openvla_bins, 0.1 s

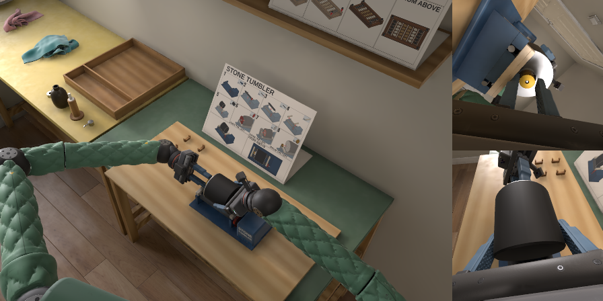R 4 149 1408, -55 -3 84, 63 -67 39, 96. L -68 103 1449, 76 48 -44, 30 -86 -42, 28. Base. Camera 1248, 0 -67 -74

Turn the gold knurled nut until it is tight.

128 128 128 128 128 128 202 128 128 128 156 145 112 38 128 128 128
